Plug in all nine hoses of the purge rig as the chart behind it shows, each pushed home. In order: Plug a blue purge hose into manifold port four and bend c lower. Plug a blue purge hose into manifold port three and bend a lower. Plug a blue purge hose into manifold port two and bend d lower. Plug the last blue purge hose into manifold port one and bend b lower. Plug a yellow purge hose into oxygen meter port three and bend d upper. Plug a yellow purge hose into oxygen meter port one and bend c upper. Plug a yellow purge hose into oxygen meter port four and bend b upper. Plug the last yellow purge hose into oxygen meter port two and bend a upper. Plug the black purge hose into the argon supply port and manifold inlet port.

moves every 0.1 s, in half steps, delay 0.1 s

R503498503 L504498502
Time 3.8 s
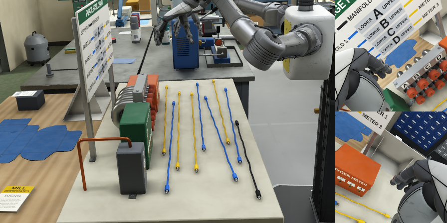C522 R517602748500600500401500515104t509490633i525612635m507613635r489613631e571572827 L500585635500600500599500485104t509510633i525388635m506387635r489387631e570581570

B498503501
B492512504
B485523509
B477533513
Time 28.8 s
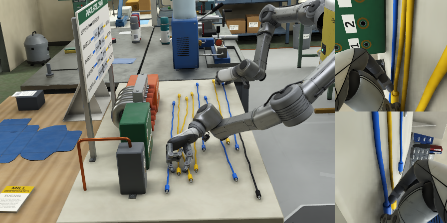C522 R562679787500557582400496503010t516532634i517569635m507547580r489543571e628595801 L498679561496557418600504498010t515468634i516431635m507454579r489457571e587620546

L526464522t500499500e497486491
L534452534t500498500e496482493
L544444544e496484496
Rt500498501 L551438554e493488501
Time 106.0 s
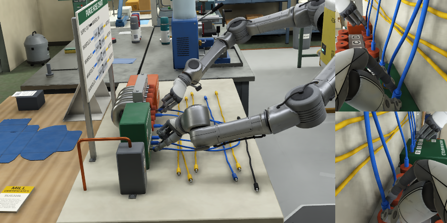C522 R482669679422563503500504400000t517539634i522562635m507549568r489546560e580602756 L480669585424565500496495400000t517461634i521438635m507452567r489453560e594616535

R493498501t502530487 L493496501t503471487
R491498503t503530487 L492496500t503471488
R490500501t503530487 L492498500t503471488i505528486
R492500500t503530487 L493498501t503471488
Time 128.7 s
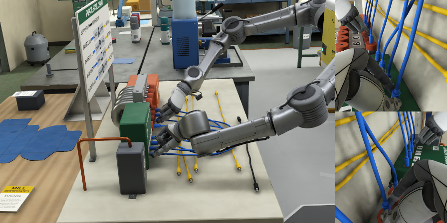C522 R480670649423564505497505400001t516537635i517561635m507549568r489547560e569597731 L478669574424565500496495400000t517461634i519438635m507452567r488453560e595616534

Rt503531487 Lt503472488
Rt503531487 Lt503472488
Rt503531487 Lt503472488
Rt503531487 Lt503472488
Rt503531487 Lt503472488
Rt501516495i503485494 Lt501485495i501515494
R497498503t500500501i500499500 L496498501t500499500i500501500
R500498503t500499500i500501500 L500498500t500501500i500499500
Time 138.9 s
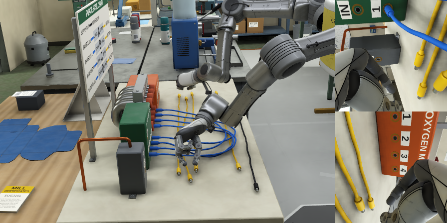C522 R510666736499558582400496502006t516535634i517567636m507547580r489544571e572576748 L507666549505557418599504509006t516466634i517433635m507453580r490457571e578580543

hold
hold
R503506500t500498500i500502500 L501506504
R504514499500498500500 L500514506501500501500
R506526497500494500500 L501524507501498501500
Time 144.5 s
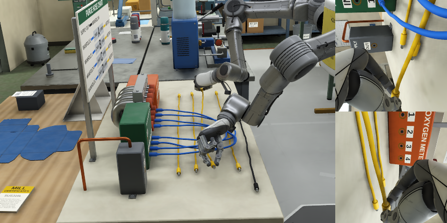C522 R533667735496558581400495498001t516538634i520561636m507549567r489547560e577579759 L529667549505558419599505510000t517460634i517436635m507451568r489453560e584580534

R610498500t503529487i503470484e511522514 L608500495t504471487e526506470
R610502500t504529487i505470485e508530512 L608502495t503471487e528512474
R599500500t504529488e496514493 L598498496t504470487e523510478
R585498500t503529488e473480457 L584496495t504471487e520508481
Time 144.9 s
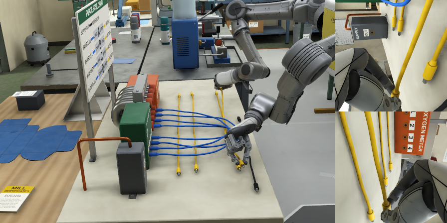C522 R559668734496558581400495498001t516538634i518561636m507549567r489547560e579584762 L554667549505558419599505509000t517460634i517437635m507451568r489453560e592581526

R565492499t504529487e464460438 L565492496t504470487e515506486
R548488499t504529487e469460444 L547490497499500499500t503470487
R520484501t504529487e484466466 L520482501499502499500t503470487e506502497
R491478503501498499500t504529487e495464489 L491472505499504499500t503472488i505528487e500482497
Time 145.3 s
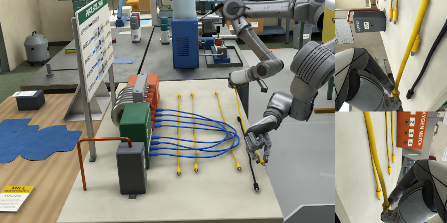C522 R571666734496558581400495498001t516538634i517561635m507549567r489547560e574577753 L566666548505558419599505509000t517460634i517437635m507451568r489453560e595582523

R463480505500490500500t503527488i505472486e501458499 L463468513501510499500t502480492i504520492m500500499e496464504
R443486504499484499500t502519493i503479491r500500499 L443470518501516499500t501487495i502514495e491462505
R433490502500478497500t502518494i503480492e513466523 L434474524501526499500t501484494i501517493e494466505
R429492501499470499500t503522492i505477490e526484547 L433478528501534499500t502480493i502520492e504476499
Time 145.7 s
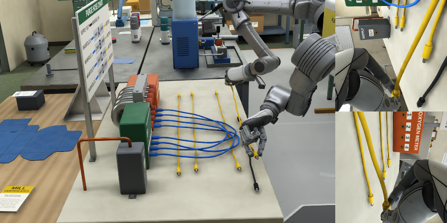C522 R564662734491558581400496491001t516537634i517561635m507549567r489547560e574569752 L559660550499558419600504502001t517461634i519436635m507451567r489453560e595576523

R433496502497466500500t503525490i505474488e534496559 L437480532501536499500t502477491i504522491m500500501e510488490
R440496504499466499500t504529488i506472486r500500501e538500563 L441482537503538500500t503474489i505525489e515496483
R443496504499464499500t504530487i506471485e541504563 L445482541503540500500t503471487i505528487e517502486
R445496503499464499500t504529487e543504563 L446480545503538497500t503470487i505529486
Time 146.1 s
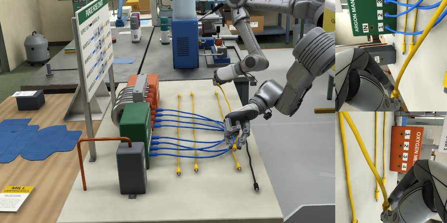C522 R546661734471558576406498466001t516537634i517561635m507549567r489547560e582567766 L541656558476559423596502472000t517461634i517437635m507451567r489453560e597572521

R443496501497464500500t504530487e545508559 L445478555503538497500t503470487i506529486
R443496501496464498500t504529487e548508559 L446474565503540497500t503470487
R446494501497464497500t504529487e547510552 L448470574501538499500t503470487
R449494501499466499500t504529487e543516545 L451466579501538499500t503470487
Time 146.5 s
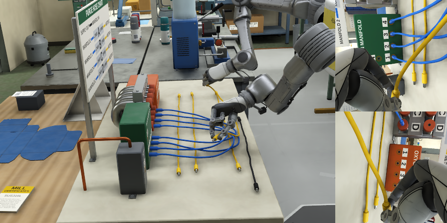C522 R534661734456559567416499445001t516537634i517561635m507549567r489547560e590568775 L530652569460560431586500449000t517461634i517437635m507451568r489453560e596569523

R449494501499466499500t504529488e539518538 L454466582503536497500t503470487
R452494501499468499500t504529488e533514532 L457466585503534497500t503470487
R458494499499470499500t504529488e528514526 L461466589501532499500t503470487
R462494497499472499500t504529487 L465464591501530499500t503470487
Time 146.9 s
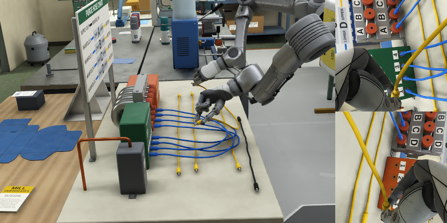C522 R522660733442560555432501427001t516537634i517561635m507549567r489547560e598570784 L518645587444562445570499429000t517461634i517437635m507451568r489453560e591564528

R465494498499474499500t504529487 L469466592501528499500t503470487
R468494498499476499500t504529487 L472468593501526499500t503470487e466484546
R470494498500478500500t504529488 L472472595500526497500t503470487e463482554
R470494498500478500500t504529488 L472478595500526497500t503470487e463488557
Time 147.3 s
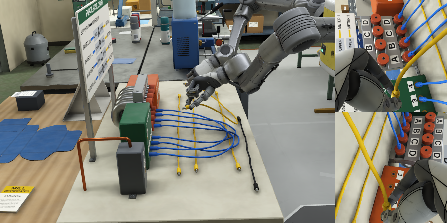C522 R512659732432561542449502414001t516537634i517561635m507549567r489547560e601572786 L509637611434563459551498414000t517461634i517437635m507451568r489453560e582559541

R469496496499476499500t504529488 L472484595501524499500t503470487e463498560
R468496495499476499500t504529487 L473488597501524499500t503470487e464502561
R469498496500478500500t504529487 L473494597501526499500t503470487e466508563
R470498495501478499500t504529487 L472496595500526500500t503470487
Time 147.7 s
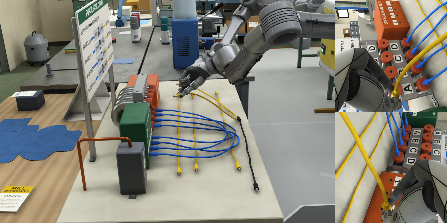C522 R504659731426561529465502406001t516537634i517561635m507549567r489547560e602577788 L502634634428564472534497406000t517461634i517437635m507451568r489453560e574558554

R469500493501478499500t503529488 L473498597501524499500t503470487
R469502496501478499500t503529488 L473500597500524497500t503470487
R470502498501478499500t503529488 L473502597499524499500t503470487
R472502496499478499500t503529487 L475502595500524500500t503470487e477516577
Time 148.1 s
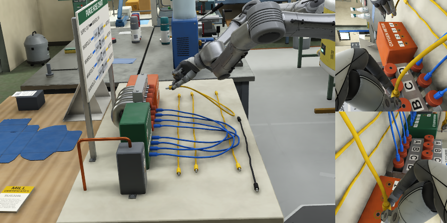C522 R497660730424562518481505402001t516537634i517561635m507549567r489547560e606595789 L495635656425565485516496401000t517461634i517437635m507451568r489453560e568560569

R473500495500482500500t503529487 L478502584501522499500t503470487
R478500494501484501500t503529487 L481500570501518499500t503470487
R483498494499488501500t503528489i505472487 L484500553500514500500t503470487
R490498495499492501500t503528488i506472486 L490500537500510500500t503470487
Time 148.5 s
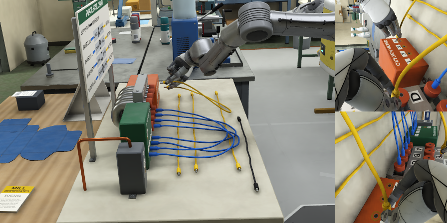C522 R491661729422563508494505400001t516537634i517561635m507549567r489547560e605604786 L490635674425566495502496400000t517461634i517437635m507451568r489453560e565562581

R496496496t502522492i504477490r500500499 L497498520t503470487
Rt501514496i502485494 L500498506501502501500t502472488i505528487
R502496496t501513496i502486495 Lt501480493i504520492m500500499
R502496496500498500500t501513496 Lt500487496i502514495
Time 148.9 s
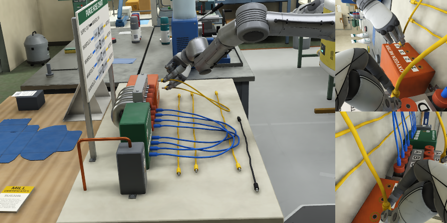C522 R490661729422562505497504400002t516536634i517561635m507549567r489547560e605607784 L488636679424565499498495400000t517461634i518437635m507451568r489453560e564563585

Rt501514496 Lt500487496
Rt501514496 Lt500486495
Rt501514496r500500501 Lt500485495m500500501
Rt501514496 Lt500485495
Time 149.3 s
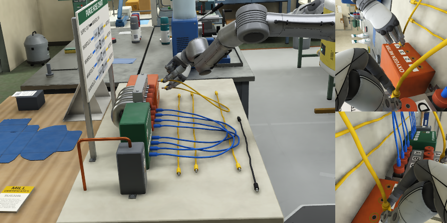C522 R490661729422562504498504400002t516536634i517561635m507549567r489547559e605607784 L488636679424565499498495400001t516462635i517437635m507451567r489453560e564563585

Rt501514496 L504498496t500485495
R500496494t501514496 L503500494t500485495
Rt501514496 Lt500485495
R502496496t501514495 Lt500486495
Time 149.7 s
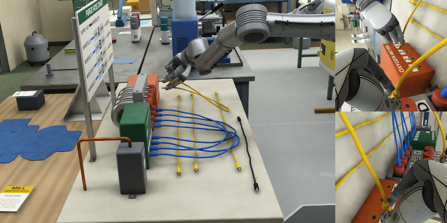C522 R489661729422562504498504400002t516536634i517561635m507549567r489547560e604607784 L488636679424565499498495400001t516462635i517437635m507452567r489453560e564564585

Rt501514495 Lt500486495
Rt501514496 Lt500485495
R503500497t501514496 L503500497t500485495
R501510501t501514496 L502510496t500485495
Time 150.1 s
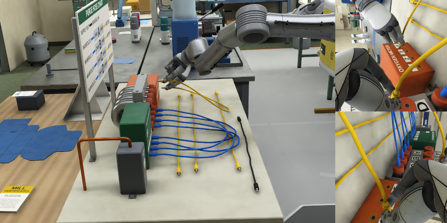C522 R489661728422562504498504400002t516536634i517561636m507549567r489547560e604607784 L488636679424565499498495400001t516462634i517437635m507452567r489453560e564564585

R498520504t501514496 L500520492501502499500t500485495
R496528504503500500500t501514496 L497528491t500486495
R494528503t501514496 L495528494t500486495
R493522498t501514496 L494522497t500485495
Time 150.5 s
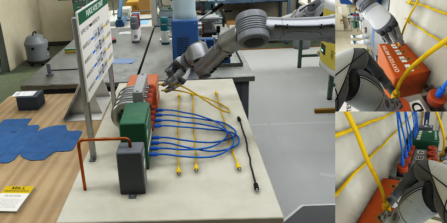C522 R488666729422562504498505400002t516536634i517561636m507549567r489547560e604612781 L487641678425566500497496400001t516462634i517437635m507452567r489453560e563570584

R493512498t501514496 L494510500t500485495
R497504497t501514496 L499502499t500486495
Rt501514495 Lt500486496
Rt501514495 L503498497t500486496
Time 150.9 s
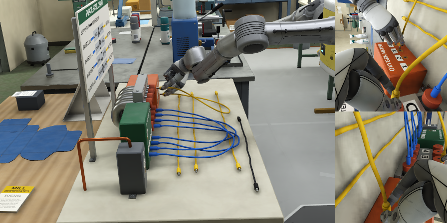C522 R487669729422562504498505400002t516536634i517561636m507549567r489547560e603614780 L486644678425566500497496400001t517462634i517437635m507452567r489453560e563572585

Rt501514495 Lt500486496
Rt501514496 Lt500485495
Rt501514496 L501498499t500485495
R497498497t501514496 L499498499t500485495
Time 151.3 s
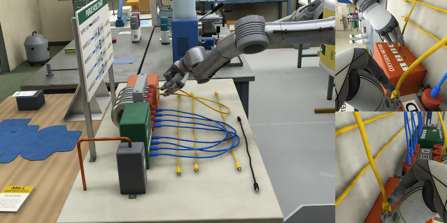C522 R487669729422562504498505400002t516536634i517561636m507549567r489547560e603614780 L486644678425566500497496400001t516462634i517437635m507452567r489453560e563572585

R495498494t501514496 L494500500t500485495
R495498494t501514496 L494500500t500485495
R496498496t501514496 L496500501t500486495
R497498494t501514496 L499498501t500486495
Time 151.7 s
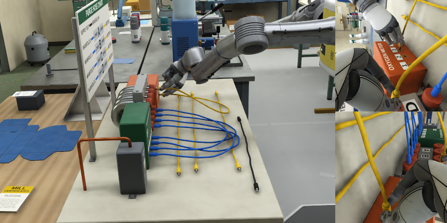C522 R485669729422562504498505400002t516536634i517561636m507549567r489547560e602614779 L484644679425566500497496400001t516462634i517437635m507452567r489453560e563573586

R497498494t501514496 L499498499t500486495
R497498497t501514496 L497498497t500486495
R497496500t501514495 L497498497t500486495
R496496498t501516495i503485494 L497498497t500486496
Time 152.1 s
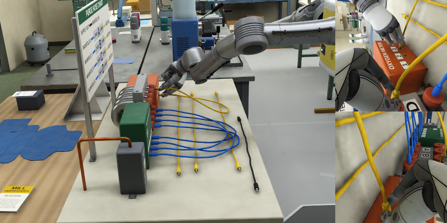C522 R484670728422562504498505400002t516536634i517561636m507549567r489547560e601615778 L483644679425566500497496400001t516462634i517437635m507452567r489453560e563573587

R496498498t501519493i503481492 L496498498t499486496
R496498498t502521492i504478491 Lt499486496
Rt502524490i504476489 L497498497500500500500t500482494i503517494
Rt503527489i505473487 Lt500479492i503520492
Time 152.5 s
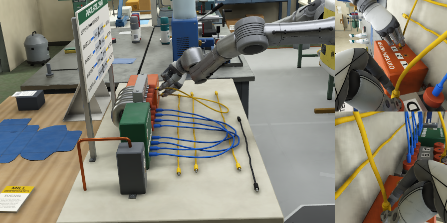C522 R484670728422562504498505400002t516537634i517561635m507549567r489547560e601615777 L483644679425566500496496400001t516462634i517437635m507452567r489453560e563574587

Rt503529487i505470485 Lt501476491i504522490
Rt503529488 Lt501472489i505526488
Rt503529488 L500498497500500500500t502470487i506528486
Rt503529488 Lt502469487
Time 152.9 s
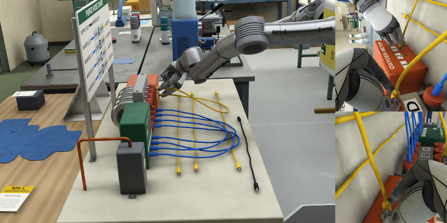C522 R484670728422562504498505400001t516537634i517561635m507549567r489547560e600615777 L483644679425566500496496400001t517462634i517438635m507452567r489453560e563573587

R497496500t503529487 L497500497t502469487
R493496501t503529487 L494500497t502469487
R490496501t503529487 L492500497t502469486
R487496501t503529488 L489500497t502469486
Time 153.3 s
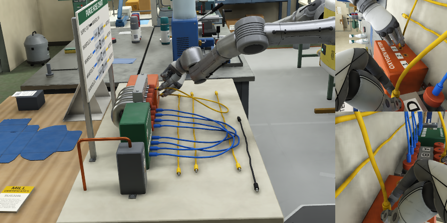C522 R484670729422563504498505400001t517538633i517561635m507549567r489547560e600615777 L483644679425566500496496400000t517461634i517438635m507452567r489453560e563573587

R484498501t503528488 L487500498t502470487
R487500498t503528488 L486500500t502470487i506529486
R489498500t503529488 Lt502470487
Rt503529488 L490500498t502470487
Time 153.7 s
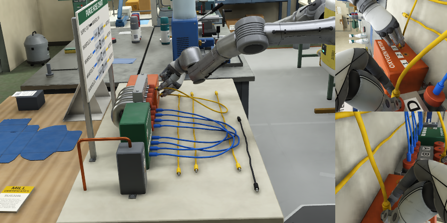C522 R483670729422563504499505400001t516538634i517561635m507549567r489547560e599615776 L482644679425566500496496400000t517461634i517438635m507452567r489453560e563574589

Rt503529488 L490500498t502470487
Rt503529488 Lt502470487
Rt503529488 Lt502470487
Rt503529488 Lt502470487
Rt503529488 Lt502470487
Rt503529488 Lt502470487
R492498500t501516494i503483493 L492500497t501483494i503516494
R494498500t500502500i500498500 L494500497t500498500i500502500
R497498500t500499500i500501500 L499500496t500501500i500499500
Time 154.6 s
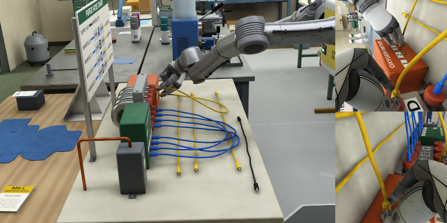C522 R483670729422563504498505400001t516537634i517561635m507549567r489547560e599615775 L482644679425566500496496400001t517461634i517438635m507452568r489453560e563574589

R503498500 L503500497
R507498499t500500499i500500499 L506498497t500500499i500500499
R509494497t500499500i500500499 L510496496t500500499i500499500
R516494496t499496500i499504500 L517496498t499504500i499497500
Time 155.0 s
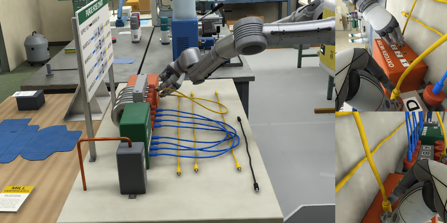C522 R482670729422562504498505400005t516535634i517564636m507549567r489547560e600615777 L481645679425566500496496400004t516464634i517435635m507451568r489453560e563574587

R527496497t499495500i499506500m500499505r500498505 L526498498t499504500i499497500
R533498497t499497500 L531500498
R533500497t500500501m500499508r500499506 L531500498t500502500i500499500m500499503r500502504
R526500498t501503500i501496500m500499509r500498507 L521500499500498500500t501496500i500502500m500502513r501504512
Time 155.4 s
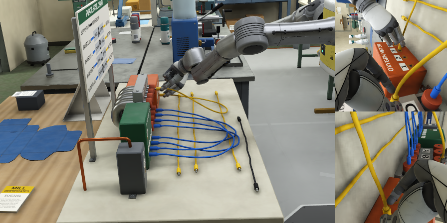C522 R487670729422562505498505400011t515531634i516569635m507548571r489545564e603614780 L486645679425566500496496400009t516467634i516432635m507451568r489453560e563573585

R510498499t501505500 Lt501495500i500503500r501503511
Rt501506500i500495500m500500504r500499504 L501498499t501495500i500504500
R500498497i500495500 Lt501496500i501504500
R500498497t500504500i500495500 Lt501496500i501504500
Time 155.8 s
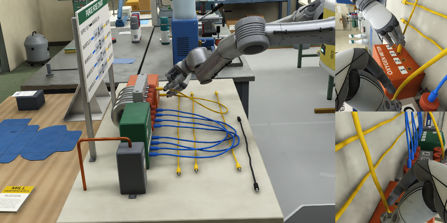C522 R490670729422562504498505400004t516535634i517565635m507547580r489543571e605614781 L488645679425566499497496400003t516463634i517434635m507454580r490457571e563573585

Rt501504500i501495500 Lt501496500i501504500
R501496499t501504500i501495500 L501498499t501496500i500504500
R500496497t501504500i501495500 L499498499t501495500i500504500
R496496498t501505500i501494499 L496498498t501495500i500504500
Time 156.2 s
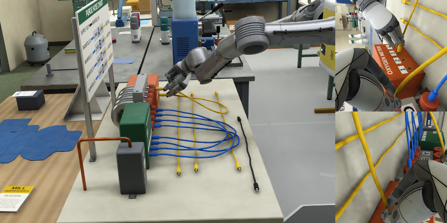C522 R489670729422562504498505400000t517539635i518560636m507547580r489543572e605614781 L488645679425566499497496400000t517460635i518439635m507453581r490456572e563573585

R489498500t501506500i501493499 L489498497t501494500i500505500
R482498501t500503499i500497499 L480498494t500499499i500506499
R476498504t501510497i501489497m500500499r500500499 L473500489t501490497i501509497m500500499
R470498506t502513496i502488496m500500498r500500498 L471504489t502486496i502513496m500500498r500500498
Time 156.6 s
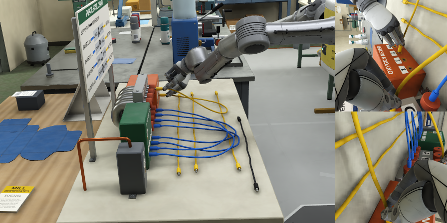C522 R489670729422563504499505400000t517539636i518558636m507547580r489543572e604614780 L487645679425566500497496400000t517459636i517440637m507453581r490456572e563573586

R469498508t502515496i502487496m500500497r500500497 L472504488t502484496i502513496m500500497r500500497
R470498506t502515496i502485495m500500497r500500497 L468502489t502484495i503514495m500500497r500500497
R467500503t502515495i502483494m500500497r500501497 L465504492t502483494i503516494m500500497r500500497
R466500502t502517494i502482493 L465506495t502482494i503517494r500499498
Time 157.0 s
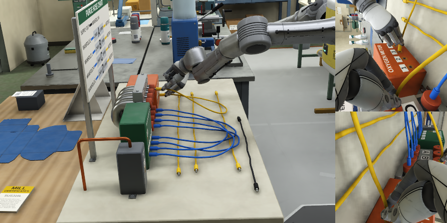C522 R487670729422563504499505400000t517540635i518559637m507547577r489543569e602615778 L486644679425566500496496400000t517458635i518440637m507453578r490456569e563574587

R466502499t502518494i503481493 Lt502482494i502519493m500499498r500499498
R470502498t502519493i503480492m500500499r500500499 L468508498t502481493i502520492
R475500496t502520493i503479492 Lt502479493i502521492m500500498
Rt502519493m500501499r500500499 L472508496t503478492i504521492r500500499
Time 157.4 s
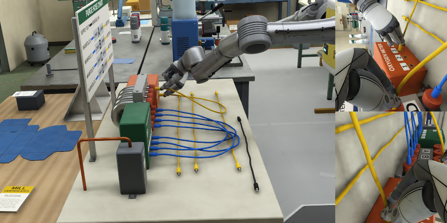C522 R486669729422563504499505400000t517541635i519559637m507547575r489544567e601615777 L485644679425566500497496400000t517458635i517440636m507453575r490455566e563574588

R473502501t502521493i502478491 L472508494t503476491i504522491
R475500499t501514496i493487495 L472508491t503475490i504523490m500500499r500500499
R476500498t501509498i492492497 Lt503474490i504524490
Rt501510497i498487495m500500501r500500501 Lt503474490i503526489m500499499r500500499
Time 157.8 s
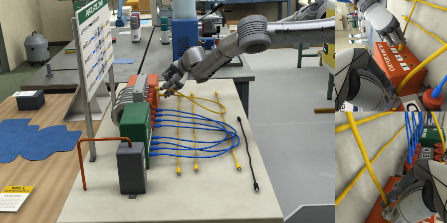C522 R486670729422563505498505400000t517542634i520559637m507548574r489544566e600615777 L485644679425566500497496400000t517458635i519441637m507453573r490455565e563574588

Rt501511497i500485495 Lt503473489i503527488
Rt501513496i501484494 Lt504472488i504528487m500500499r500499499
R477498499t501514496i501483494 L475510494t504471488m500500499
R483496500t501515495i502482493 L483510494t503474490i504525489
R489496497t502517495i503481493 L489508494t503473489i504526488
